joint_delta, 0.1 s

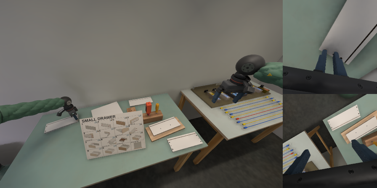R joints 98 85 -92 126 -86 94 -138, 560 -476 421, 0 0 -100, 1 100 0, 110. L joints 74 65 -105 82 88 -60 -27, 746 617 39, 0 -1 -100, 71 71 0, 17. Torso joints 829. Base. Camera 144 -3 801, 78 0 -62, 0 -100 0

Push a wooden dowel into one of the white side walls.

R501499501500501501500500 L496497497498496507503499 T499 B500500500
